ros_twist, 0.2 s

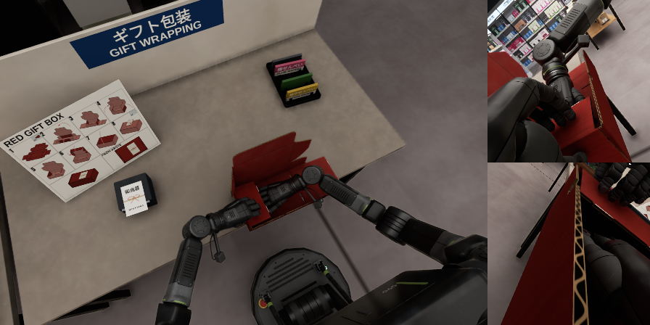R 423 19 748, 0 33 -95, 11 94 32, 29, tips 56 104 74, 26 140 101, 7 154 101, -17 145 97, -40 123 85. L 398 122 857, 0 -41 -91, -2 91 -41, 40, tips 14 -20 124, 21 -75 126, 4 -76 126, -12 -75 121, -27 -77 109. Base. Camera 233 237 1818, 34 -18 -92, -44 -90 1

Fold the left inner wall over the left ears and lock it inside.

right_twist: {linear: {x: 0.010, y: 0.036, z: 0.002}, angular: {x: 0.01, y: -0.07, z: -0.17}}
right_gripper: {position: 0.029}
right_thumb: {thumb_x: 0.000, thumb_y: 0.000, thumb_z: 0.000}
right_index: {index_x: 0.000, index_y: 0.000, index_z: 0.000}
right_middle: {middle_x: 0.000, middle_y: 0.000, middle_z: 0.000}
right_ring: {ring_x: 0.000, ring_y: 0.001, ring_z: 0.005}
right_little: {little_x: 0.000, little_y: 0.000, little_z: 0.000}
left_twist: {linear: {x: 0.000, y: 0.001, z: 0.003}, angular: {x: 0.00, y: 0.00, z: 0.00}}
left_gripper: {position: 0.037}
left_thumb: {thumb_x: 0.000, thumb_y: 0.000, thumb_z: 0.000}
left_index: {index_x: 0.000, index_y: 0.000, index_z: 0.000}
left_middle: {middle_x: 0.000, middle_y: 0.003, middle_z: -0.005}
left_ring: {ring_x: 0.000, ring_y: 0.000, ring_z: 0.000}
left_little: {little_x: 0.000, little_y: 0.000, little_z: 0.000}
cmd_vel: {linear: {x: 0.000, y: 0.000}, angular: {z: 0.00}}
